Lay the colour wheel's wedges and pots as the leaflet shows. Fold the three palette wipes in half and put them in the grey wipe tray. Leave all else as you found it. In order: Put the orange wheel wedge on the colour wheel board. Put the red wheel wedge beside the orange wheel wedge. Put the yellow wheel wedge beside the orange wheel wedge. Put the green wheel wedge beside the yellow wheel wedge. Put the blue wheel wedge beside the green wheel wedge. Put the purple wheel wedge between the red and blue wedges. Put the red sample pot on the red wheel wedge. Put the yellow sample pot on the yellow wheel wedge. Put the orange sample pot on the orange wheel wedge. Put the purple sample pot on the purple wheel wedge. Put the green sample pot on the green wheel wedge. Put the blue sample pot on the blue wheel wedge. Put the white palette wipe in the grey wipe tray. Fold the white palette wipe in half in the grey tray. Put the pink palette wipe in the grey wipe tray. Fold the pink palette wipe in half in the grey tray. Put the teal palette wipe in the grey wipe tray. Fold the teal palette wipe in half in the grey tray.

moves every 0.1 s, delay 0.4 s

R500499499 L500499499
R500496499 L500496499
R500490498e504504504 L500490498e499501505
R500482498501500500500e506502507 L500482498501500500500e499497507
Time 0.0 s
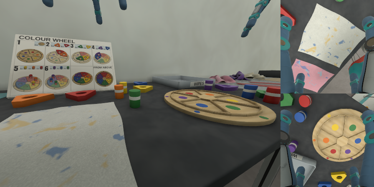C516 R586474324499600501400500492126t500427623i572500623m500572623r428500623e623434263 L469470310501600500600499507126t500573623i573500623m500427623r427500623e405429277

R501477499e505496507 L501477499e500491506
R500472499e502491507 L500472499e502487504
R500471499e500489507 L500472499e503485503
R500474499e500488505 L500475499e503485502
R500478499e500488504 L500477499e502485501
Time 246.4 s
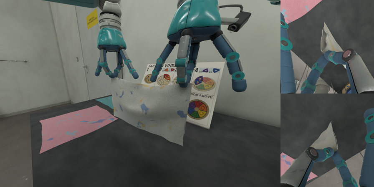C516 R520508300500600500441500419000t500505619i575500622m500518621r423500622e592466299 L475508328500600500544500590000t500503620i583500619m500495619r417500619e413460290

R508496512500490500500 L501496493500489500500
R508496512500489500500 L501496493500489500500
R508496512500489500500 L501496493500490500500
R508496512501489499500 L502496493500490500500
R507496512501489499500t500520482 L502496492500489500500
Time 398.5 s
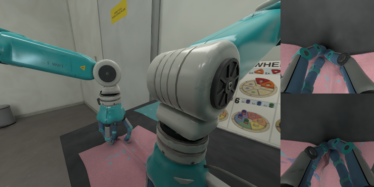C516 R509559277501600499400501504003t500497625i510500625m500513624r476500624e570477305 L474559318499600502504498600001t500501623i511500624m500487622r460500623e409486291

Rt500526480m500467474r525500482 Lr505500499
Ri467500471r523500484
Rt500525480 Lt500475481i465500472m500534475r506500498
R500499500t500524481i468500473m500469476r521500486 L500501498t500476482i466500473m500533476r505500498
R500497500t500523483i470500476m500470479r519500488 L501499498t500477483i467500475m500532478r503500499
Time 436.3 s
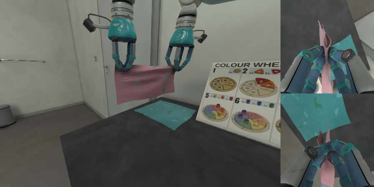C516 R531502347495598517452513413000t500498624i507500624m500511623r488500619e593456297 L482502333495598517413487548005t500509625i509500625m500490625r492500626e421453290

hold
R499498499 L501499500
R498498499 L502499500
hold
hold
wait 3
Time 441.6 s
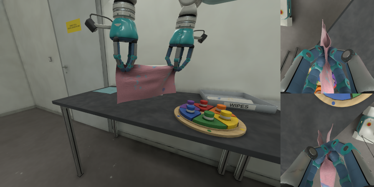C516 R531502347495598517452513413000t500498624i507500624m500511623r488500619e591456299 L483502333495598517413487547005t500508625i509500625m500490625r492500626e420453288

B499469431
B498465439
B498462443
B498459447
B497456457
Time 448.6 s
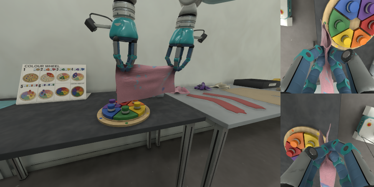C516 R531502347496598517452513413000t500499623i507500624m500511623r488500619e593456297 L483502333495599516413488547005t500508624i509500625m500490625r492500626e422453290

B541499486
B551499485
B558499482
B558498481
B557497482
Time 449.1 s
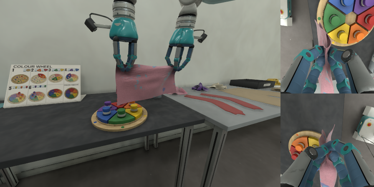C516 R531501347496598518452514413000t500499623i507500624m500511623r488500619e593456296 L483502333495598517413487547005t500508624i509500625m500490625r492500626e422453288

B550496489
B540496498
B527495507
B514495515
B511495518
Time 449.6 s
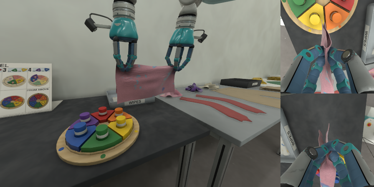C516 R531502347496598517452513413000t500499623i507500624m500511623r488500619e592456295 L483502333495599516413488547005t500508624i510500625m500490625r492500626e422453286

R499498497500500500500 B520496515
B533497519
B545498530
R498500503 L498501503 B554499539
B559501542
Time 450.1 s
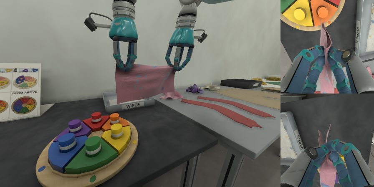C516 R531501347496598518452514413000t500499623i507500624m500511623r488500619e593456297 L483501333495598517413487547005t500508624i510500625m500490625r492500626e422453290

B560503539
L500499500 B557504534
B551505525
B540506516
R501497496 L501497496 B526507503
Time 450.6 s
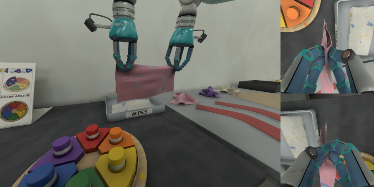C516 R531501347495598517452513413000t500499623i507500624m500511623r488500619e594456292 L483502333495599516413488547005t500508624i510500625m500490625r492500626e423453288

B512508490
hold
hold
hold
R499500501
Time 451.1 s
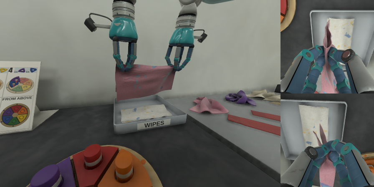C516 R531502347496598517452513413000t500499623i507500624m500511623r488500619e593456296 L483502333495599516413488547005t500508624i509500625m500490625r492500626e422453288

hold
hold
hold
hold
hold
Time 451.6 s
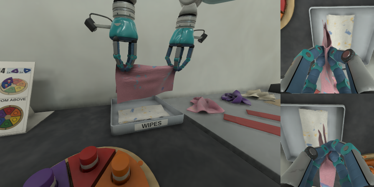C516 R531502347496598517452513413000t500499623i507500624m500511623r488500619e593456296 L483502333495599516413488547005t500508624i509500625m500490625r492500626e422453289

B500500500
hold
hold
hold
hold
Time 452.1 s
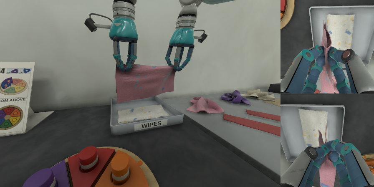C516 R531502347496598517452513413000t500499623i507500624m500511623r488500619e593456297 L483502333495599516413488547005t500508624i509500625m500490625r492500626e422453290

hold
hold
hold
hold
hold
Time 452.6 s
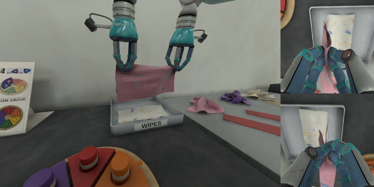C516 R531502347496598517452513413000t500499623i507500624m500511623r488500619e593456297 L483502333495599516413488547005t500508624i509500625m500490625r492500626e422453290

hold
hold
hold
hold
hold
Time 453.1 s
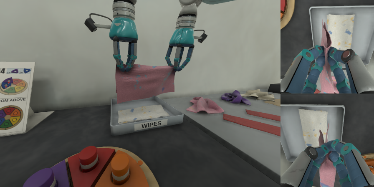C516 R531502347496598517452513413000t500499623i507500624m500511623r488500619e593456297 L483502333495599516413488547005t500508624i509500625m500490625r492500626e422453290

hold
hold
hold
hold
hold
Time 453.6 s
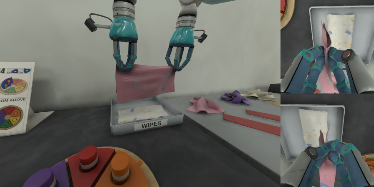C516 R531502347496598517452513413000t500499623i507500624m500511623r488500619e593456297 L483502333495599516413488547005t500508624i509500625m500490625r492500626e422453290

hold
hold
hold
R499499501 L499499501
R499501504501500500500 L499500504501500500500
